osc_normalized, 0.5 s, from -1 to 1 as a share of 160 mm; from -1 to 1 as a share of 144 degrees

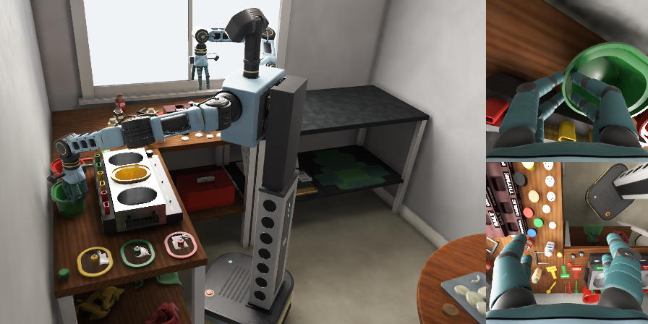R 418 -281 340, -1 0 -100, -71 71 1, 112, tips 19 -66 131, 19 66 131, -19 66 131, -19 -66 131. L 529 468 90, 1 0 -100, 95 -32 1, 7, tips 18 13 129, 19 -10 131, -19 -10 131, -19 14 129. Base. Camera -500 1435 1013, 32 -81 -49, -92 -39 6

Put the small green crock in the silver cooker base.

[-0.002, 0.002, 0.001, 0.000, 0.000, 0.000, -1.00, 0.000, 0.000, 0.000, 0.000, 0.000, 0.000, 0.000, 0.000, 0.000, 0.000, 0.000, 0.000, -0.161, 0.046, -0.008, -0.001, -0.001, -0.002, 1.00, 0.000, 0.000, 0.000, 0.000, 0.000, 0.000, 0.000, 0.000, 0.000, 0.000, 0.002, -0.005, 0.000, 0.000, 0.000]
